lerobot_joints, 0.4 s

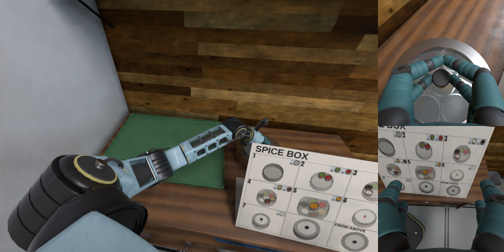R joints 9 55 6 142 -112 80 -82, 440 -200 297, 60 43 -67, 61 -79 4, 112, tips 19 -66 131, 19 66 131, -19 66 131, -19 -66 131. L joints 33 22 -27 77 -141 49 -98, 679 174 101, 70 -32 -64, -42 -91 0, 0, tips 19 9 127, 19 -3 125, -19 -19 131, -19 20 131. Torso joints 730. Base. Head 45 42. Camera 109 58 637, 53 52 -67, 71 -71 0
{"right_j1.pos": 9.1, "right_j2.pos": 54.8, "right_j3.pos": 5.9, "right_j4.pos": 141.6, "right_j5.pos": -111.9, "right_j6.pos": 79.8, "right_j7.pos": -82.1, "right_grip.pos": 100, "right_thumb_x.pos": 18.6, "right_thumb_y.pos": -65.9, "right_thumb_z.pos": 131.1, "right_index_x.pos": 18.6, "right_index_y.pos": 65.7, "right_index_z.pos": 131.2, "right_middle_x.pos": -18.6, "right_middle_y.pos": 65.7, "right_middle_z.pos": 131.2, "right_ring_x.pos": -18.6, "right_ring_y.pos": -65.7, "right_ring_z.pos": 131.2, "left_j1.pos": 33.2, "left_j2.pos": 22.4, "left_j3.pos": -26.6, "left_j4.pos": 76.6, "left_j5.pos": -141.1, "left_j6.pos": 48.9, "left_j7.pos": -98.3, "left_grip.pos": 0, "left_thumb_x.pos": 18.6, "left_thumb_y.pos": 8.6, "left_thumb_z.pos": 126.8, "left_index_x.pos": 18.6, "left_index_y.pos": -3.1, "left_index_z.pos": 125.3, "left_middle_x.pos": -18.6, "left_middle_y.pos": -19.4, "left_middle_z.pos": 130.9, "left_ring_x.pos": -18.6, "left_ring_y.pos": 20.2, "left_ring_z.pos": 130.6, "t1.pos": 729.6, "forward.pos": 0.0, "left.pos": 0.0, "turn_left.pos": 0.0, "pan.pos": 45.0, "tilt.pos": 42.1}

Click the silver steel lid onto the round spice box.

{"right_j1.pos": 10.3, "right_j2.pos": 54.8, "right_j3.pos": 4.8, "right_j4.pos": 140.9, "right_j5.pos": -111.9, "right_j6.pos": 79.8, "right_j7.pos": -82.0, "right_grip.pos": 100, "right_thumb_x.pos": 18.6, "right_thumb_y.pos": -65.8, "right_thumb_z.pos": 131.2, "right_index_x.pos": 18.6, "right_index_y.pos": 65.7, "right_index_z.pos": 131.2, "right_middle_x.pos": -18.6, "right_middle_y.pos": 65.7, "right_middle_z.pos": 131.2, "right_ring_x.pos": -18.6, "right_ring_y.pos": -65.7, "right_ring_z.pos": 131.2, "left_j1.pos": 33.3, "left_j2.pos": 21.5, "left_j3.pos": -27.4, "left_j4.pos": 73.4, "left_j5.pos": -140.9, "left_j6.pos": 46.8, "left_j7.pos": -99.6, "left_grip.pos": 0, "left_thumb_x.pos": 18.6, "left_thumb_y.pos": 2.6, "left_thumb_z.pos": 123.8, "left_index_x.pos": 18.6, "left_index_y.pos": 5.0, "left_index_z.pos": 121.2, "left_middle_x.pos": -18.6, "left_middle_y.pos": 7.3, "left_middle_z.pos": 118.6, "left_ring_x.pos": -18.6, "left_ring_y.pos": -6.2, "left_ring_z.pos": 119.2, "t1.pos": 728.5, "forward.pos": 0.0, "left.pos": 0.0, "turn_left.pos": 0.0, "pan.pos": 44.9, "tilt.pos": 42.1}
